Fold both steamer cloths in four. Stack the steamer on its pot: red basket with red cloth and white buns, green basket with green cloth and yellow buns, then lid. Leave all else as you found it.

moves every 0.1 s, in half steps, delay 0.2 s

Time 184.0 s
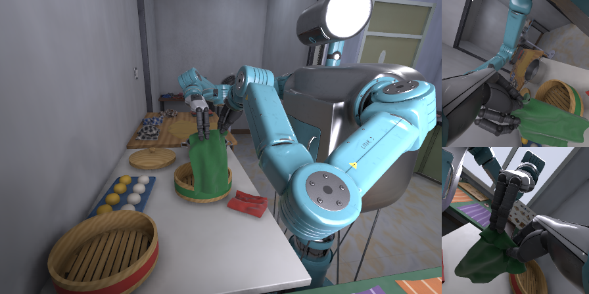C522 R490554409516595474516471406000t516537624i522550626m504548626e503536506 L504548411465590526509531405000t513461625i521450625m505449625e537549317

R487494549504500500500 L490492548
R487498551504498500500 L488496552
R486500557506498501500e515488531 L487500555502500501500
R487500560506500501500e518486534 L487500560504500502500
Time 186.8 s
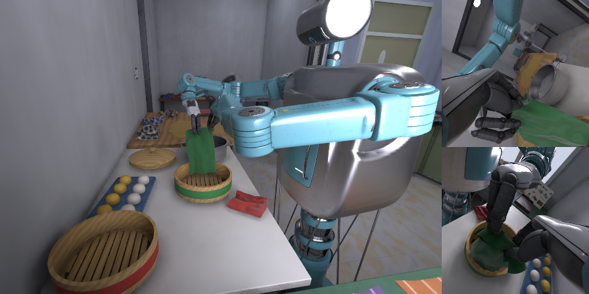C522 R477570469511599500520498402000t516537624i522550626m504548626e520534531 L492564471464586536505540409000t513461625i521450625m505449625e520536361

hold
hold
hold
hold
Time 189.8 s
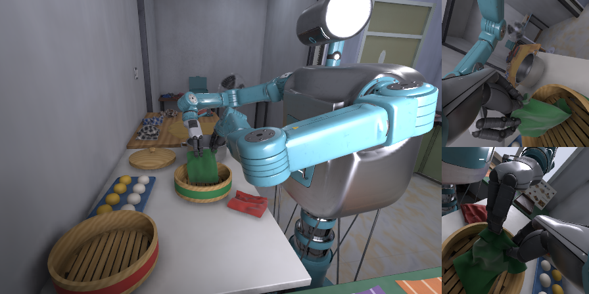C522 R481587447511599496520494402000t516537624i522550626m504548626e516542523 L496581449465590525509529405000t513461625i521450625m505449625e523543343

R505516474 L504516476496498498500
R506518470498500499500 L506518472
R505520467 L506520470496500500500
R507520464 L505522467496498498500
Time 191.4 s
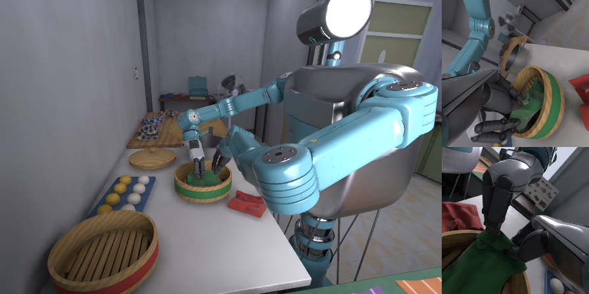C522 R485599424512599494519491402000t516537624i522550626m504548626e510551510 L499594429466593515512520403000t513461625i521450625m505449625e530545327

hold
R500500504 L500500504
R499500513502500501500 L499502513
R496502520 L498502521
R497502523504502502500 L496502524502502501500
R496504524 L497504527
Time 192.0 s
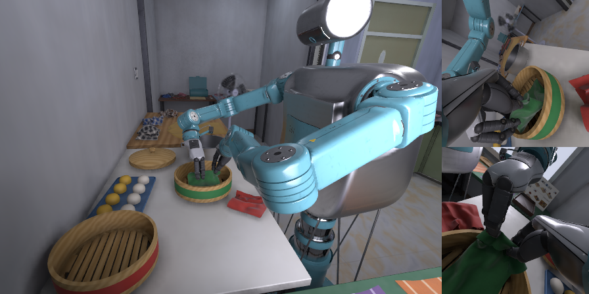C522 R485599425512599494519492402000t516537624i522550626m504548626e510550510 L499594430467593515512520403000t513461625i521450625m505449625e529546328

R496504524504502500500 L497506527500502500500
R497506527504502500500 L496508529
R495506531504502500500 L497508532499502502500
R496508533504502502500 L498510534499502502500
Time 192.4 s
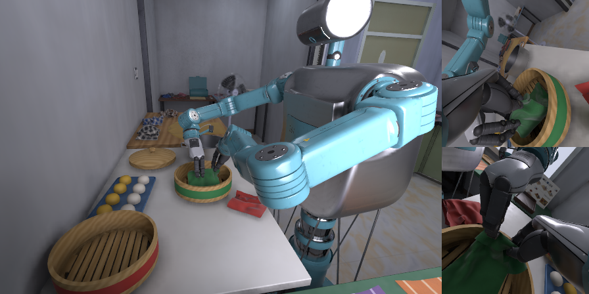C522 R484600430511599496518494402000t516537624i522550626m504548626e512550513 L499595435467593516511520403000t513461625i521450625m505449625e528547333

R496508533506502502500 L497512536500504500500
R497512536506502501500 L497514538
R496514540506502501500 L497516542498504499500
R497518542508504501500 L496518544498504499500
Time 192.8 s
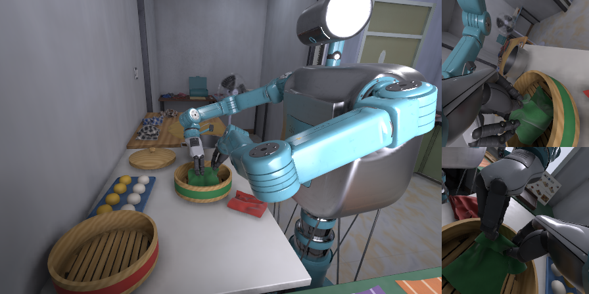C522 R483602437510599499516497401000t516537624i522550626m504548626e514549517 L498597442467593516509520402000t513461625i521450625m505449625e526548340

R497520542507504503500 L498520545498504499500
R497522538506504502500e512492518 L498524540498502499500
R498522530504504502500 L497526532496502498500
R498522519504504502500 L498526521497502497500e504514526
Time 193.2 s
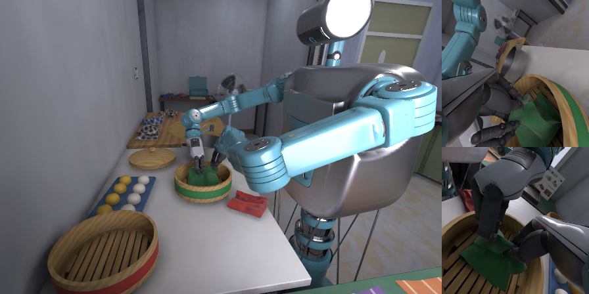C522 R483605446509599504514503401000t516537624i522550625m504548626e517548521 L497601451468593515507518402000t513461625i521450625m505449625e525549349

R499522506 L500524509499502497500e507520514
R501520498501502503500 L500524500498502499500e511522505
R501520492 L501526494496502498500e510522502
R501520487 L501526492496500498500e511522500
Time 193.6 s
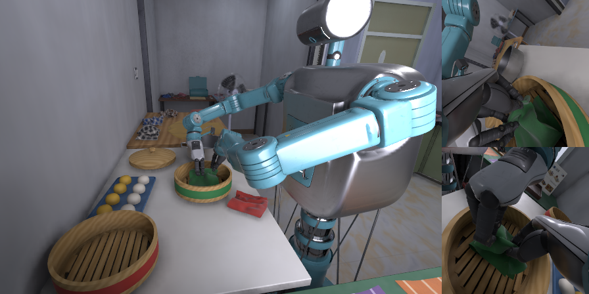C522 R483610450508599506512505401000t516537624i522550625m504548626e518548523 L497606456470594514506516402000t513461625i521450625m505449625e525552355

R503518484500502500500 L502524490496500498500e511522496
R502516481499502502500 L502522486496500498500e509516495
R502516479 L503524484496500498500
R501512483 L501518487496500498500
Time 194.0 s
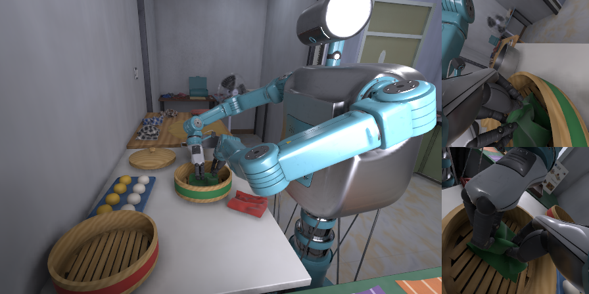C522 R483614448508600506511505401000t516537624i522550625m504548626e518550522 L497611454471595512505514401000t513461625i521450625m505449625e527556356

L502510494
hold
hold
hold
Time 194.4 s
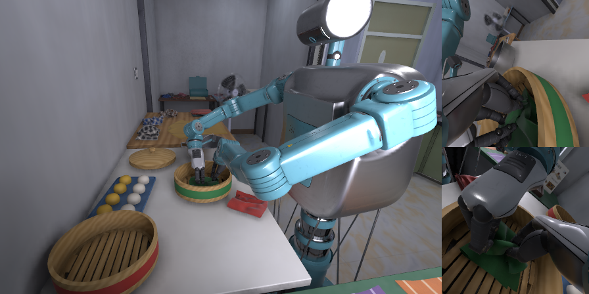C522 R483616445507600506510505401000t516537624i522550625m504548626e517552520 L497615451471595510505512401000t513461625i521450625m505449625e528558354

R499502502497500503500 L500504500496498498500
R499506502491502505500 L499508502492496494500e503506514
R501508503486502507500 L499510502490496493500e505510519
R502508501487500505500 L501510503489498495500e505510519
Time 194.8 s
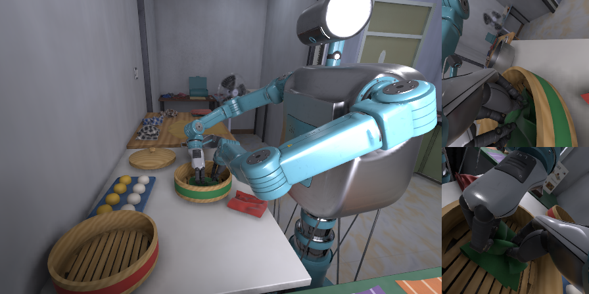C522 R483617445505600504510503401000t516537624i522550625m504548626e518552520 L497615451472596508506510401000t513461625i521450625m505449625e528558355

R500506500492500503500 L500508500493498497500
L500504500
hold
R500500500
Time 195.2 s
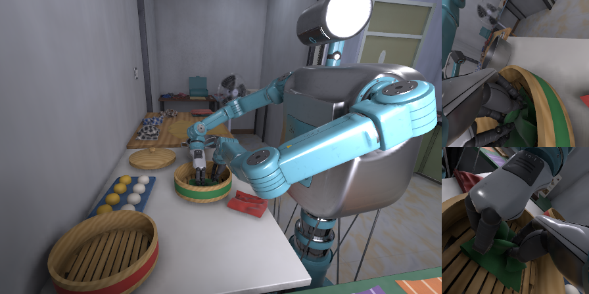C522 R483618445502600497509497401000t516537624i522550625m504547626e521553523 L497617451475597501508503400000t513461625i521450625m505449625e529559358

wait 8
R499500502 L501500503
R498500506t502523491i498487494m501494496 L500502504t505475489i499515493m500505496
R497500507t501506497i499502499m500507499 L499502506t503491496i500501498m499496499
R497500507t500491500i499516500m501516500 L499502508t503507499i501488500m499488500
R498500506t499486500i499518500m501518500 L499500508t503512500i502486500m500487501
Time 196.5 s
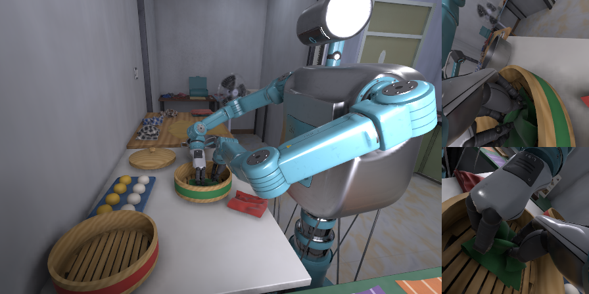C522 R483618446502600497509497401000t516537624i522550626m504548626e521553523 L497617452475597501508503400000t512461625i519449625m505448625e529559359

R499500506t499483501i500518500m501513500 L499500506t503514501i501485500m500489501
R499500506t499491501i500509500m500509500 L499498506t501508500i501493500m500495500
R499500508t500497500i500502500 L498500506t500502500i500498500m500499500
R497502507 L498500506i500501500
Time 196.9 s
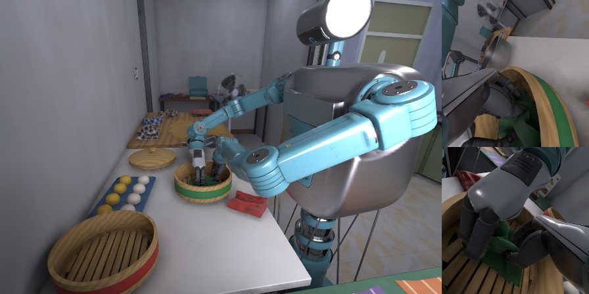C522 R483618447502600497509496400028t515524624i521569625m505566625e521553524 L497617453475597501508503400022t515471624i521434625m504435625e529559360

R497502507502500501500t500501500 L498500504
R499500506
R499500506
hold
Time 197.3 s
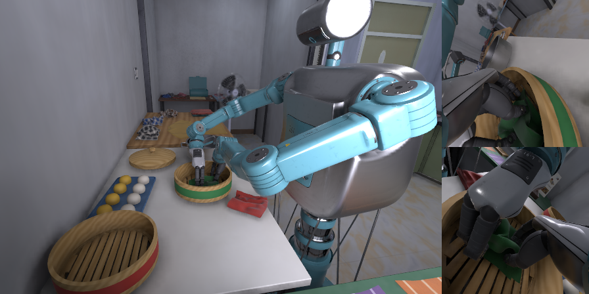C522 R482618448502600497509497400031t515523624i521570626m504570625e522553524 L497617454475597501508503400023t515472624i521434625m504435625e529559362

L500500500
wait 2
R500486500 L500486500501500498500
R500474500 L499470497502500494500
R497464501 L497458497503498493500
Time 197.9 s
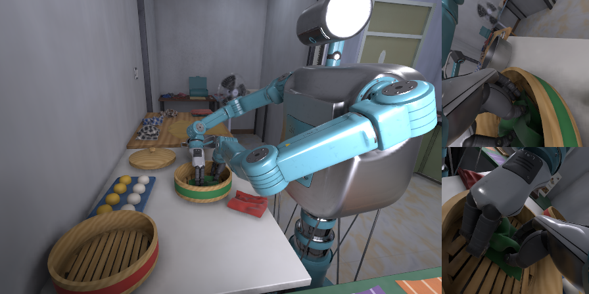C522 R482618449502600497509497400031t515524625i521570626m504570625e522552524 L497617454475597501508503400023t515472624i521434625m504435625e529559362

R497464501498500499500 L498456495503496493500
R497460501 L499454493501494492500
R497458503 L500454489502494490500
R496456505 L500452480502490490500
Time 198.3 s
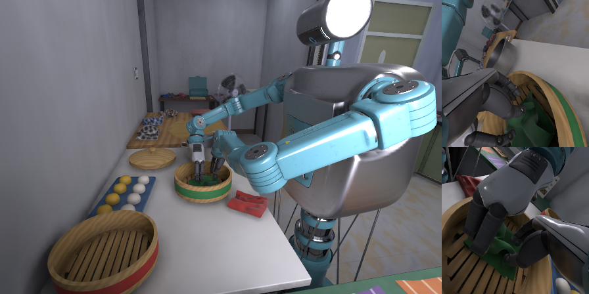C522 R482612449502600497509497400031t515524625i521570626m504570625e522550526 L497610454479598503510505401022t515472624i521434625m504435625e527556360

R495458507500502500500 L503454468502486490500
R492462508499504502500 L509460460502484490500
R492464508499506502500 L509464454504484491500
R494470508500506500500e502480510 L511472450501482492500
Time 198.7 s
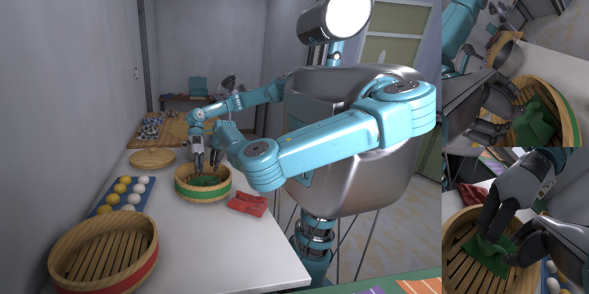C522 R481603450502600497509496400031t515524625i521570626m504570625e522547528 L498600450486599503517506402022t515472624i521434625m504435625e526553355

R493476510500506500500 L511476450501482494500
R493480510499504502500 L513482455501484494500
R494486508499504502500 L510488461501488494500
R496492505 L506494476499492497500
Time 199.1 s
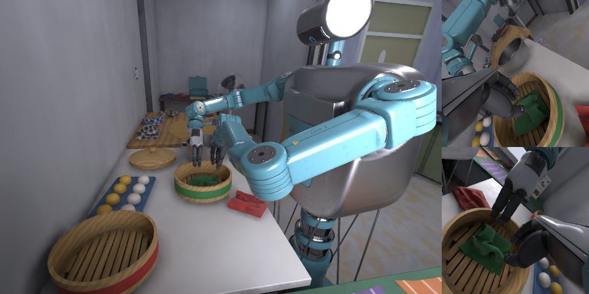C522 R479597452501600496505496400031t515524625i521570626m504570625e522543530 L500594440491600503530506405022t515472624i521434625m504435625e527552345

hold
hold
hold
hold
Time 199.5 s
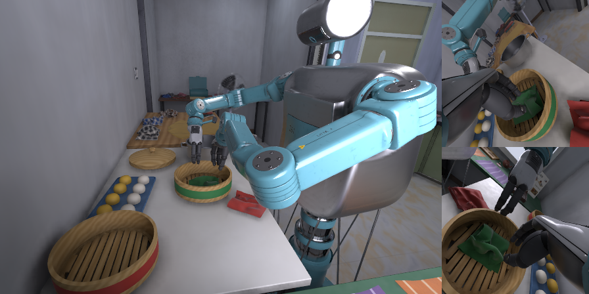C522 R479595453500600496503496400031t515524625i521570626m504570625e523542531 L501592434493600503536506407022t515472624i521434625m504435625e528552340

R497500497500496500500t500495500i500505500m500505500 L507500490501506498500t500505500i500495500m500495500
R496500494500492500500t500493500i500508500m500508500 L512500481501510498500e501490477
R495502491500488500500 L514500473501512498500
R496502489500486500500 L516500474499514497500
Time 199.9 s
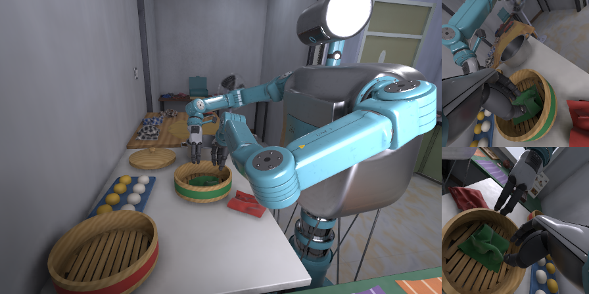C522 R478595453500600496504496400032t515523625i521570626m504571625e523542530 L502592434493600503534505406024t515473624i521434625m504434625e528552339

R495504491500486500500i500501500m500501500 L516500472499516497500
R497506492500484500500 L519500471499516497500
R498508490500482500500 L521500468501518498500
R498508490502480501500 L521500468499520497500
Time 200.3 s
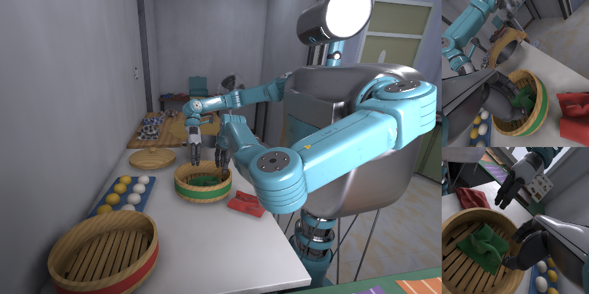C522 R477595451500600496513496401045t515517625i521577626m504578625e520544527 L505592429495600503525505403032t515477624i521430625m504430625e529550333

R500510491502478501500 L523500466499522497500
R499512493500476500500 L526500465499522497500
R501516494500474500500 L526502465499524497500
R503516493500470500500 L526504465499524497500
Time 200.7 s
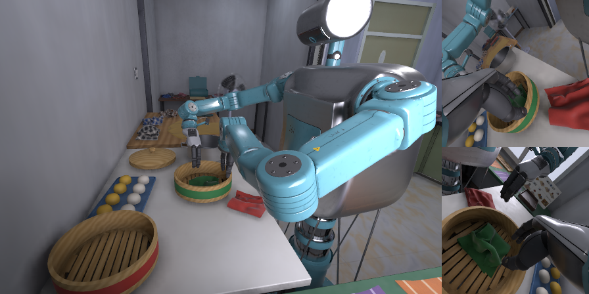C522 R477597449501600497527496404045t515517625i521577626m504578625e517545523 L510592422497600504511504401032t515477624i521430625m504430625e531549327

R507520494500466500500 L528510466496526498500
R511524496502462501500 L530516467496526498500
R511528496502462501500 L531522470496526498500
R510530498502464501500e485506469 L528526471496524498500
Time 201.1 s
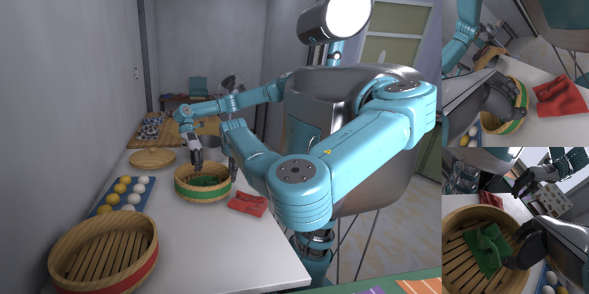C522 R478600448502600496547496412045t515517625i521577626m504578625e513548517 L515593415498600503494503400032t515477624i521430625m504430625e534548321

R509530500500470500500e487504475 L524528475496522498500
R509528500500476500500 L519528482496520498500
R506526501502486501500 L515528487498518499500
R502522501502494501500 L509526489498514499500
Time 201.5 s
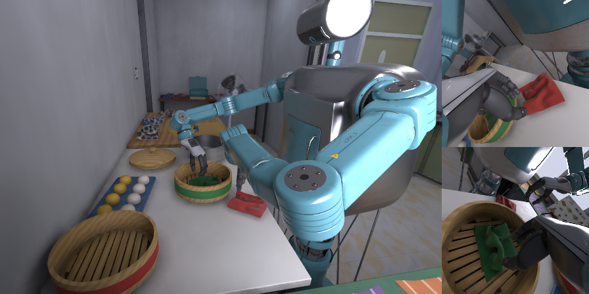C522 R480606447502600497567497426045t515517625i521577626m504578625e510549511 L521598408499600501477501403032t515477624i521430625m504430625e537550318

R500520500 L506526492498512499500
R500520500500498500500 L504526495500510500500
R500518500 L503526497500508500500
R501514498500500500500 L501526498500506500500
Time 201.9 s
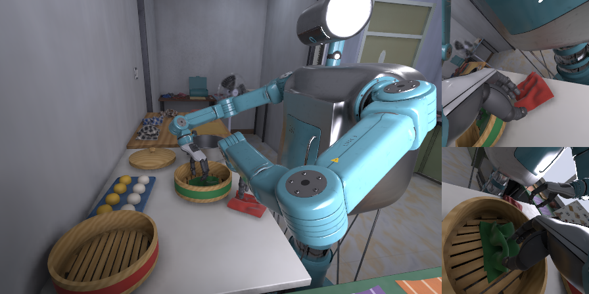C522 R481611447502600498572497431045t515517625i521577626m504578625e510551509 L523603406500600500466500406032t515477624i521430625m504430625e538552318

R500508500 L500516500500504500500
R500504500 L500506500
hold
hold
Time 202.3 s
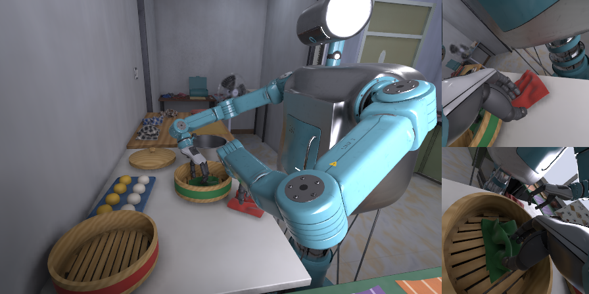C522 R481614447502600498573497431045t515517625i521577626m504578625e510552508 L524608406500600500461500408032t515477624i521430625m504430625e539554319

hold
R502498505498488499500
R507498509499476497500
R510496513499468497500
R510496513499466497500
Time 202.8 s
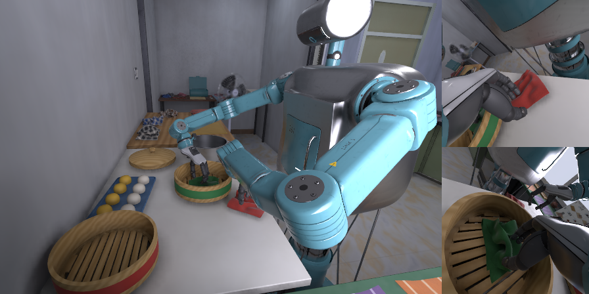C522 R481614448502600498574497433045t515517625i521577626m504578625e510552508 L524608406500600500461500408032t515477624i521430625m504430625e539554319

R508498512499464497500
R506500511499468497500
R505506509500474500500
R504514506501480503500
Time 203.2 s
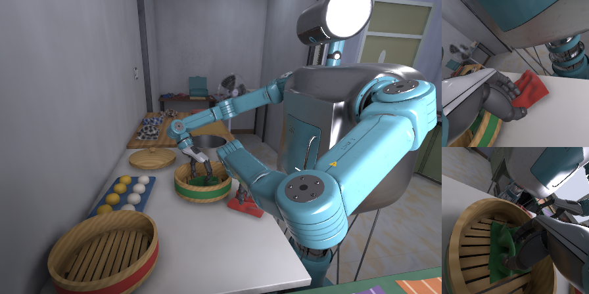C522 R483614450504600497588495453045t515517625i521577626m504578625e508552504 L524608406500600500461500408032t515477624i521430625m504430625e539554319

R501522503501486503500
R501524503502492501500
R502516501
hold
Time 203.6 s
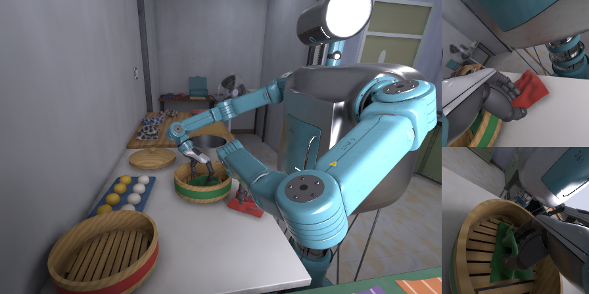C522 R483616452504600498594496467045t515517625i521577626m504578625e507553502 L524608406500600500461500408032t515477624i521430625m504430625e539554319

hold
hold
R497502501499500502500t500495500i500505500m500505500
R495502502501500503500t500489500i500510500m500510500
R493500501t500484500i500515500m500515500
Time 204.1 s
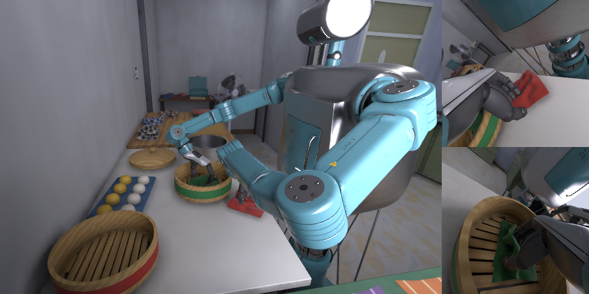C522 R484618452504600499595496468046t515517625i521577626m504578625e507553501 L524608406500600500461500408032t515477624i521430625m504430625e539554319

R493500501i500512500m500512500
R493500501
R495500502
R495500502
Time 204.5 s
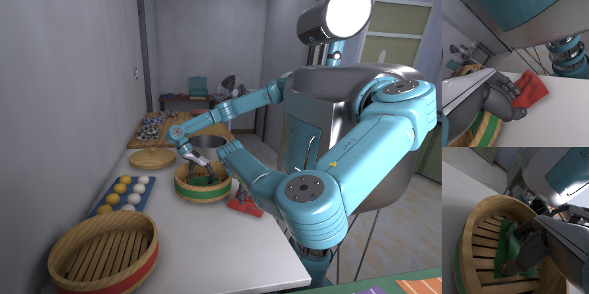C522 R482619452503600499595497468075t515502625i521593626m504593626e507553500 L524608406500600500461500408032t515477624i521430625m504430625e539554319

R492500503
R492500503
R493500501
R495500502
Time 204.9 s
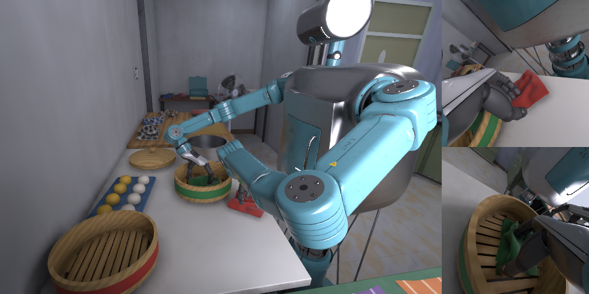C522 R481618453503600499595497468078t515500625i521594626m504594625e507553499 L524608406500600500461500408032t515477624i521430625m504430625e539554319

R495498502
hold
R498500499
hold
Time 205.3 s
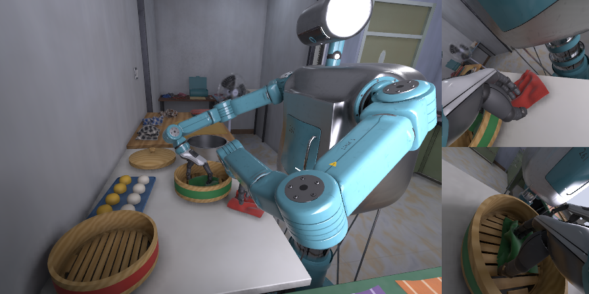C522 R480618453503600499595497468079t515500625i521594626m504594625e506553499 L524608406500600500461500408032t515477624i521430625m504430625e539554319

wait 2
R500484500t500505500i500496500m500495500
R500468500t500510500i500490500m500490500
R498460499500502500500t500503500i500499500m500499500e495478515
R500460500t501512500i500493500m500496499
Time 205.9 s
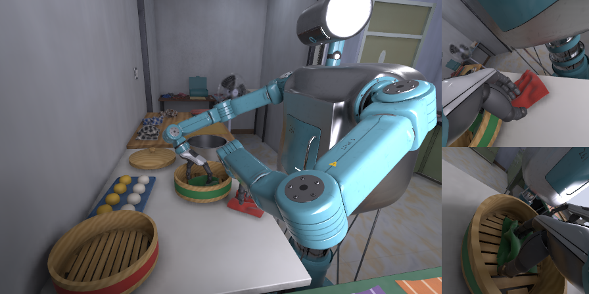C522 R480617453503600499595497468077t515501625i521593626m504593626e506553499 L524608406500600500461500408032t515477624i521430625m504430625e539554319

R498458499498504499500t500502500i500498500m500496500
R498460499498504499500t500503500m500495500
R498464499501506498500t500501500m500499500
R498468499501506498500t501512499i500493500m500497500
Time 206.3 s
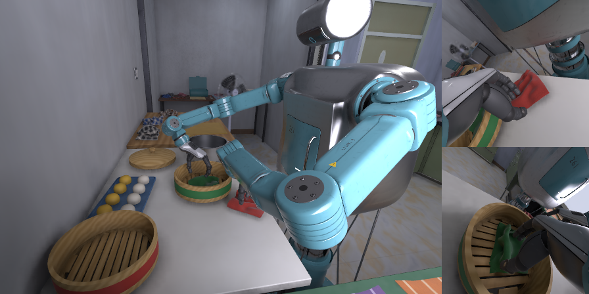C522 R479609453503600499594497467059t515511625i521585626m504586625e506549502 L524608406500600500461500408032t515477624i521430625m504430625e539554319

R496472498498510499500t500500499i500499500m500499500
R496474500498514499500t500503500i500498500m500497500
R494474499500520500500t499493500i500502499m500501500
R492472499501524498500m500501500
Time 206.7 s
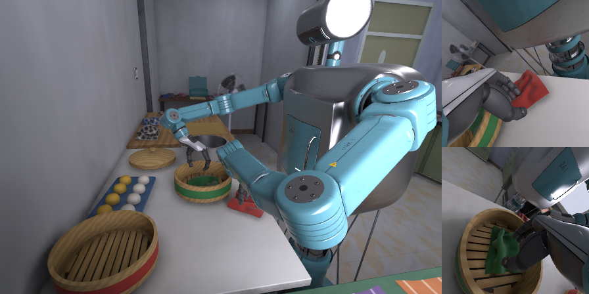C522 R479602452503600498592496462050t516517624i521581626m504583625e505546504 L524608405500600500461500408032t515477624i521430625m504430625e539554319

R492474499499528497500t500496500i500501500
R488476502498532499500
R488480502500536500500
R489484500500538500500
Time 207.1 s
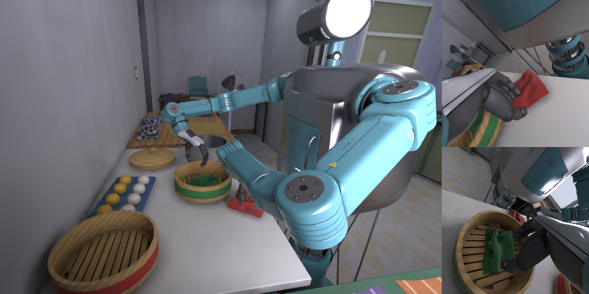C522 R477596452504600498585496447057t515511624i521583625m504583625e506545507 L524608405500600500461500408032t515477624i521430625m504430625e539554319

R489488500500538500500e513490530
R488488502498538499500
R488490502498538499500
R489494500498538499500
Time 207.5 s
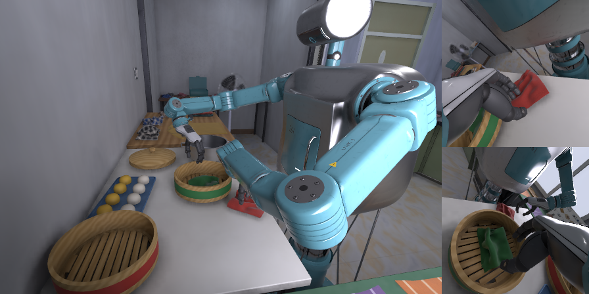C522 R475593452503600497568496427058t515510624i521583626m504583625e509543513 L524608406500600500461500408032t515477624i521430625m504430625e539554319

R489496500500534500500
R488496502500532500500
R491498500500532500500
R491500500500530500500
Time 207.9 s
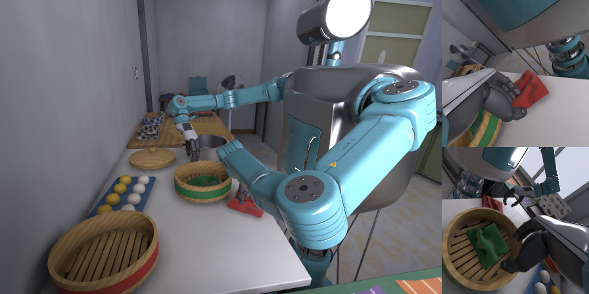C522 R473591452503600496546495412058t515510624i521583626m504583625e512543518 L524608406500600500461500408032t515477624i521430625m504430625e539554319

R496500500499518502500
hold
hold
hold
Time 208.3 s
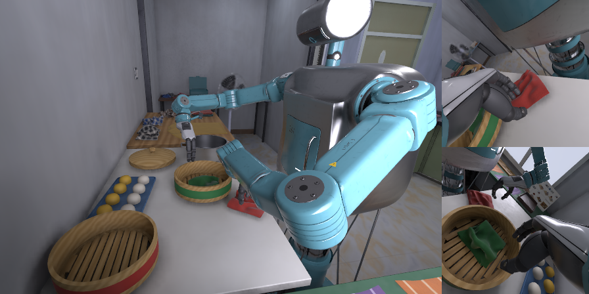C522 R471591453501600495529495404058t515510624i521583626m504583625e514543522 L524608406500600500461500408032t515477624i521430625m504430625e539554319

L500508504503500499500
L500514511508500497500
L499522513511500496500
L499526513511500496500
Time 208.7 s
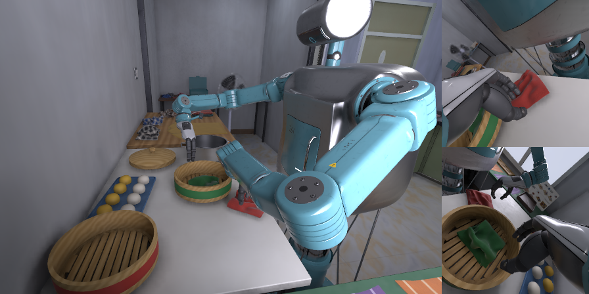C522 R471591453501600495528495404058t515510624i521583626m504583625e515543522 L524609406501600501462501408032t515477624i521430625m504430625e539555319

L500532511508500497500
L499532508508500497500
L501532503e508514506
L500530500504500500500e507510503
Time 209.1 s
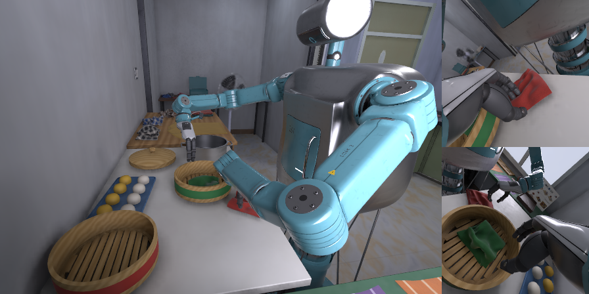C522 R471591453501600495528495404058t515510624i521583626m504583625e515543522 L524615409503600508461509408032t515477624i521430625m504430625e541559321

L500528500
L500524500503500499500
hold
L500504500
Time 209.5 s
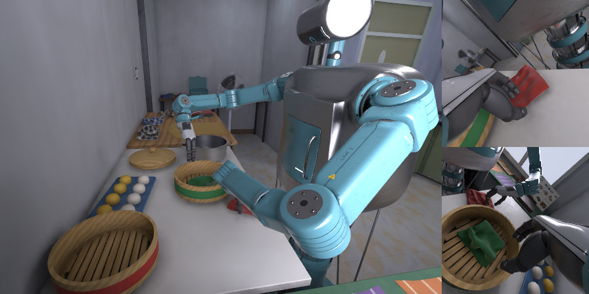C522 R471591453501600495529495404058t515510624i521583626m504583625e515542522 L524621409504599511462512408032t515477624i521430625m504430625e542562322

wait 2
L501502503497500501500t500495500i500504500m500505500
hold
L502502505497500501500i500504500m500505500
Lt500496500i500504500m500505500
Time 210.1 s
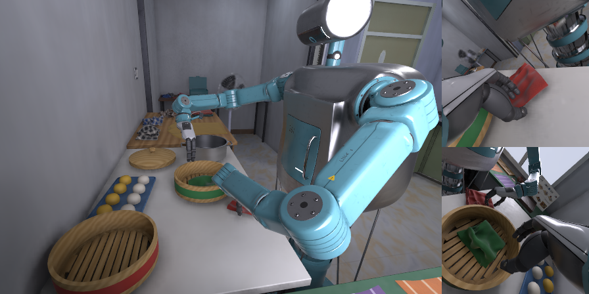C522 R471591453501600495529495404058t515510624i521583626m504583625e515542522 L524622409504599511462512408031t515476624i521430625m504431625e543563322

L503502503t500496500i500504500m500505500
L503502503t500496500i500504500m500505500
L502502505t500496500i500505500m500505500
Lt500496500i500505500m500505500
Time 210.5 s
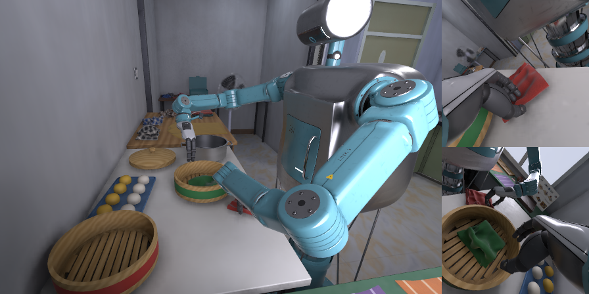C522 R471591453501600495529495404058t515510624i521583626m504583625e515542522 L524622410504599510462510408019t515471624i521436625m504437625e542563323

L501502503t500496500i500505500m500505500
L503502503t500496500i500505500m500505500
L502502505t500496500i500505500m500505500
L502502505t500495500i500505500m500505500
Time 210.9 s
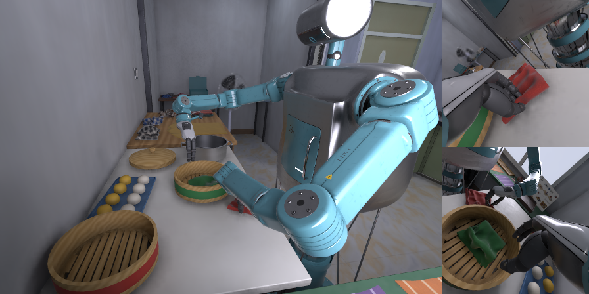C522 R471591453501600495529495404058t515510624i521583626m504583625e515542522 L524622411504599510462510408009t515466624i521441625m504443625e542563323

Lt500495500i500505500m500505500
Lt500495500i500506500m500506500
Lt500493500i500507499
Lt500494499i500504499m500502499
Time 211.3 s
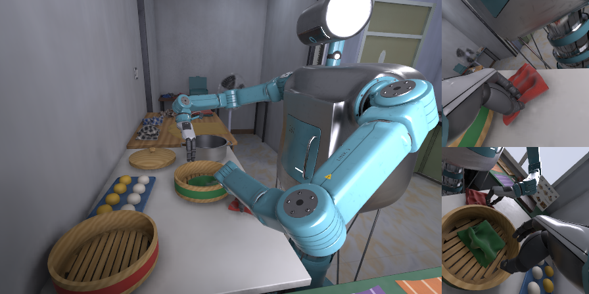C522 R471591453501600495529495404058t515510624i521583626m504583625e515542522 L525622411504599510462510408001t515463625i521446626m504449626e542563324

Lt501484495i499510497m501506497
R498500499 Lt502474489i498516493m501510494
Lt503467485i497521490m501513493
hold
